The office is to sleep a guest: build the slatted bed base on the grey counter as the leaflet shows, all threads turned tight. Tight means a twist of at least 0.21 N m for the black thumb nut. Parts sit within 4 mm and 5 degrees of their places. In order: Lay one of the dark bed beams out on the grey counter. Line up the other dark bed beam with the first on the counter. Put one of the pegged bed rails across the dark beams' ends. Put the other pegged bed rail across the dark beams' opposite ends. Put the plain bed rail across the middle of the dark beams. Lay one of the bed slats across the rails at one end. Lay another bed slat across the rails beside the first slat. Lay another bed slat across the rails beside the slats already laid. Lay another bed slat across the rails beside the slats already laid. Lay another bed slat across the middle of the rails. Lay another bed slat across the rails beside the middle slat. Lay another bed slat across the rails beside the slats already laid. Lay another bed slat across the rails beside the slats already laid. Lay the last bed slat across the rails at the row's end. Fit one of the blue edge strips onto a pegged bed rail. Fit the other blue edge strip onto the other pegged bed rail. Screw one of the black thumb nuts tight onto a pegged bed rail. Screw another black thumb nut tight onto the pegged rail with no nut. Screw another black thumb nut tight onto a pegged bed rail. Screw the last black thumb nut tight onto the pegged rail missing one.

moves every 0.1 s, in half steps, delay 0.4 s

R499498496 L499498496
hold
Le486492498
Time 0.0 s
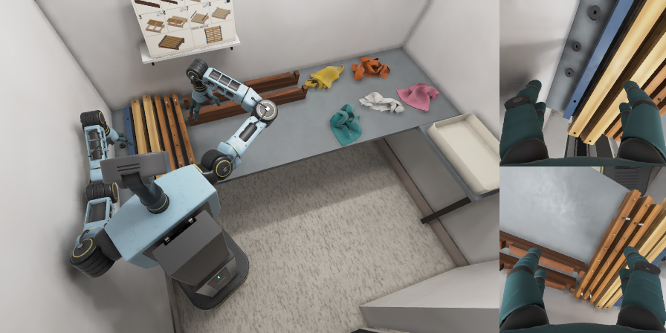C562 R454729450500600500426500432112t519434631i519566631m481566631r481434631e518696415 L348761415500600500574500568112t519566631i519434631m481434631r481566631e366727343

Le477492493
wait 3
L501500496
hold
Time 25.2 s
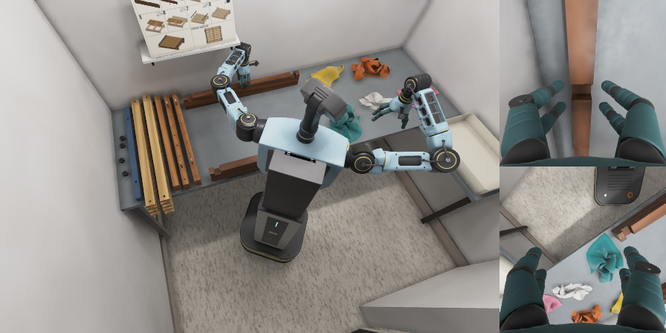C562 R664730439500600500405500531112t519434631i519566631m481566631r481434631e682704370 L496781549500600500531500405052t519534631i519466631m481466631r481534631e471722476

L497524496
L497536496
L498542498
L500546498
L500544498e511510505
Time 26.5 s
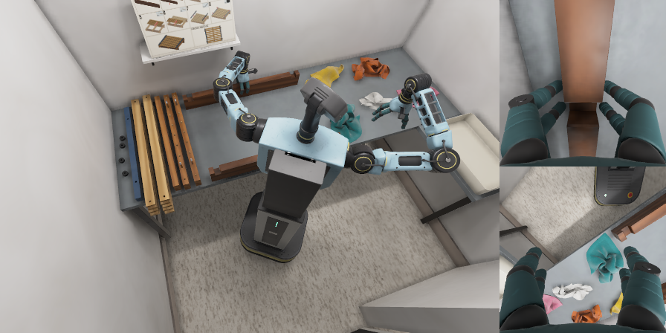C562 R664730439500600500405500531112t519434631i519566631m481566631r481434631e682704370 L495795549500600500531500405052t519534631i519466631m481466631r481534631e473726476

Lt500492498i500512498m500513497r500487497
Lt500484494i500524491m500525490r500475490
Lt500476490i500535483m500536482r500464482
Lt500478491i500533484m500534483r500466483
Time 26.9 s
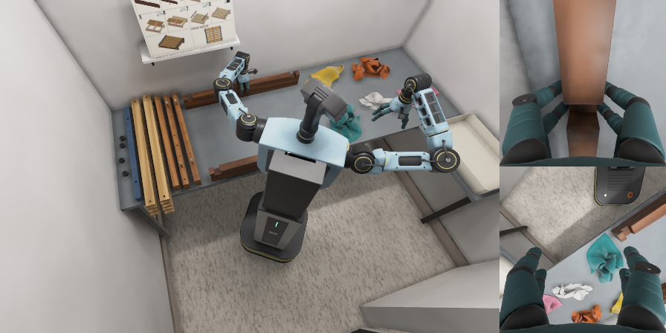C562 R664730439500600500405500531112t519434631i519566631m481566631r481434631e682704370 L495795549500600500531500405038t519526631i519473631m481473632r481527632e473727476

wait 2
L512476498t500478491i500533484m500534483r500466483
L525458494
L546442483
L556438466
L558452439
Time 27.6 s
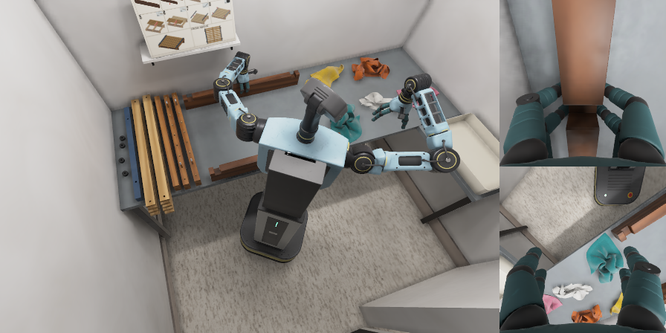C562 R664730439500600500405500531112t519434631i519566631m481566631r481434631e682704370 L495795549500600500531500405032t519524630i519476630m481476631r481524631e473727476

L553478422
L539502420
L524516430
L511518452
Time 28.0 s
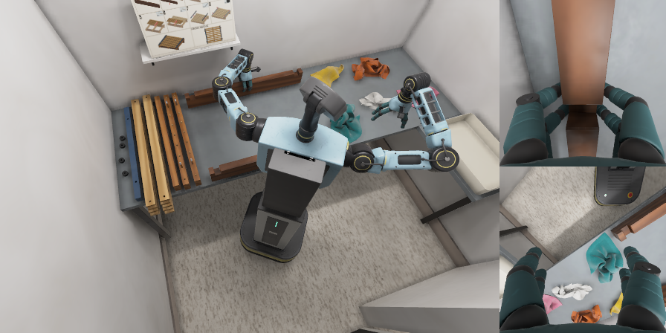C562 R664730440500600500405500531112t519434631i519566631m481566631r481434631e682704370 L500790547500600500531500405032t519524630i519476630m481476631r481524631e472725476

L506516473
L502510488
L501504494
hold
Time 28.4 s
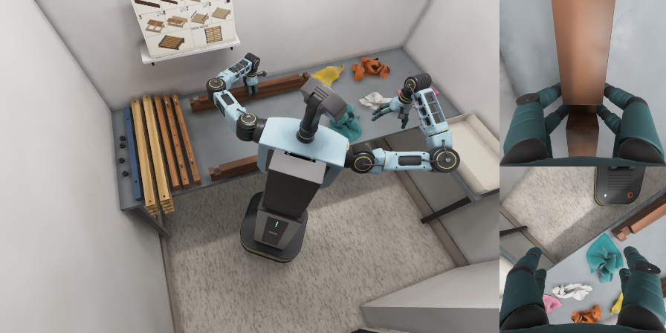C562 R664730439500600500405500531112t519434631i519566631m481566631r481434631e682704370 L508790536500600501531501405032t519524630i519476630m481476631r481524631e465725472

L502492498
hold
hold
hold
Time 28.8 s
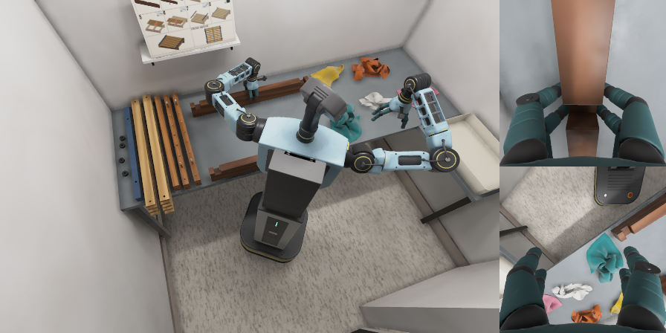C562 R664730439500600500405500531112t519434631i519566631m481566631r481434631e682704370 L508793533500600500531500405032t519524630i519476630m481476631r481524631e464726471

hold
hold
hold
L501488494
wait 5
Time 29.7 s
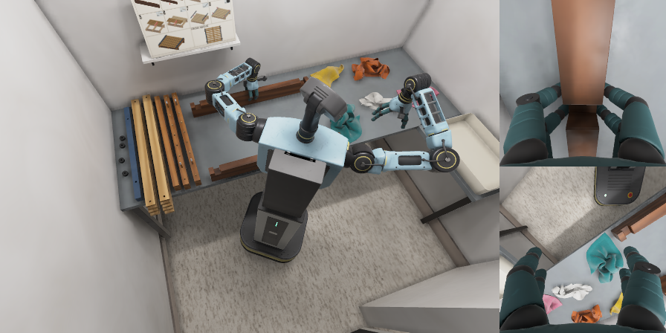C562 R664730439500600500405500531112t519434631i519566631m481566631r481434631e682704370 L508794533500600500531500405032t519524630i519476630m481476631r481524631e464726471

L500490498
L500492498
L502496498
L501500496
L501508496t500483494i500527489m500527489r500473489
L499506496t500494498i500510497m500510497r500490497
Lt500501500i500499500m500499500r500501500
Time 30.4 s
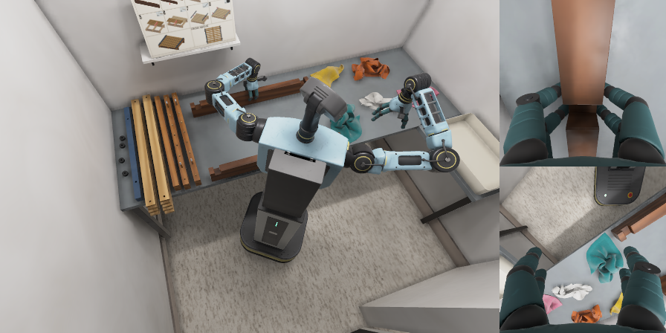C562 R664730439500600500405500531112t519434631i519566631m481566631r481434631e682704370 L508794533500600500531500405032t519524630i519476630m481476631r481524631e464726471

Lt500503500i500497500m500497500r500503500
Lt500505500i500495500m500495500r500505500
Lt500508500i500493500m500492500r500508500
Lt500506501r500506500
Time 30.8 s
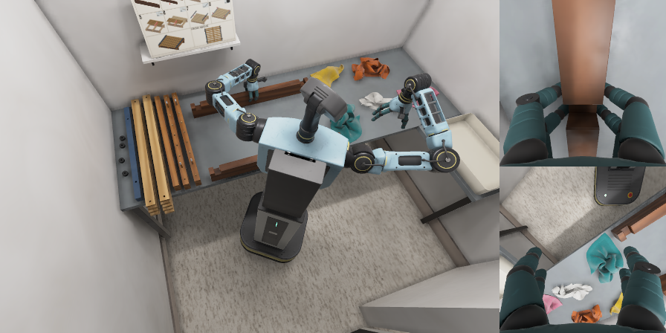C562 R664730439500600500405500531112t519434631i519566631m481566631r481434631e682704370 L508795533500600500531500405033t519525630i519475630m481475631r481525631e464727471

Lt500503501m500496500
Lm500499500
hold
hold
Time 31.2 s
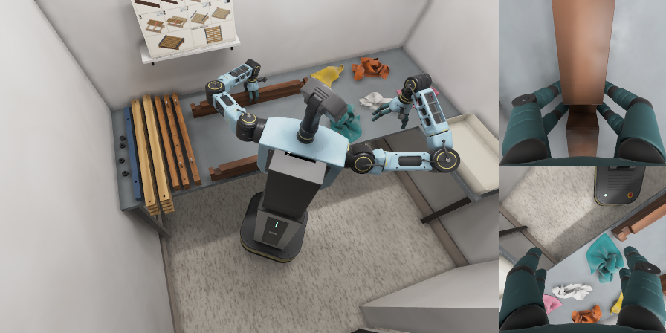C562 R664730439500600500405500531112t519434631i519566631m481566631r481434631e682704370 L508795533500600500531500405046t519531630i519469631m481469631r481531631e464727471

hold
hold
L498500498
hold
L498500500
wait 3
L500472498
L500442498e496478501
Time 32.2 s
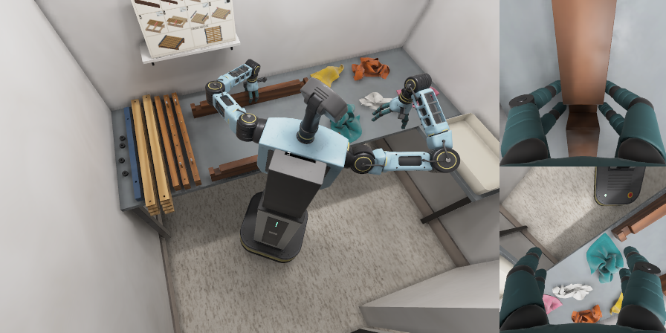C562 R664730439500600500405500531112t519434631i519566631m481566631r481434631e682704370 L508796533500600500531500405050t519533631i519467631m481467631r481533631e464727471

L500416498e494468501
L497406496e494464501
L488410486500508500500
L474420473500518500500t500495500i500505500m500505500r500495500
L451438453500530500500
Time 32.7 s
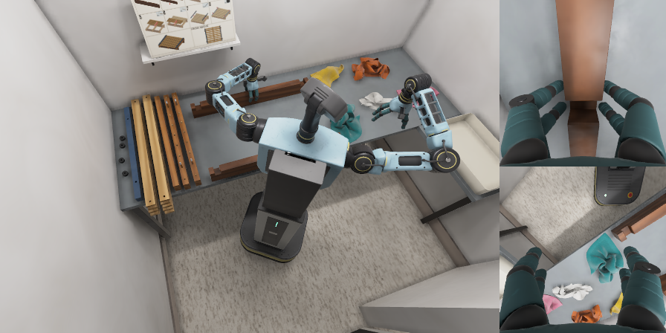C562 R664730439500600500405500531112t519434631i519566631m481566631r481434631e682704370 L508793533500600500531500405050t519533631i519467631m481467631r481533631e464726471

L430454435498540500500t500495500m500505500r500495500
L414470423498546500500i500504500m500504500r500496500
L405482417498550500500t500491498i500512498m500513497r500487497
L401494415498550500500t500497499i500503499m500504499r500496499
